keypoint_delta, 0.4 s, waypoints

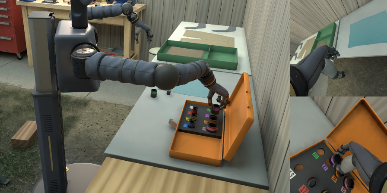R 368 649 1258, 0 100 0, 100 0 9, 30, tips 15 24 124, 24 70 125, 6 68 125, -11 43 56, -22 42 51. L 15 521 1861, 1 100 0, -97 0 -24, 60, tips 15 -9 124, 21 -84 126, 4 -85 125, -12 -85 122, -28 -87 109. Base. Camera 726, 2 44 90, 100 -5 0

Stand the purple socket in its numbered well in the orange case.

R500511502515500498486500495t502519495i498489497m500494498r500500500l501499500 L499500500497501500506500502t500500500i500500500m500501500r500500500l500500501 B500500500
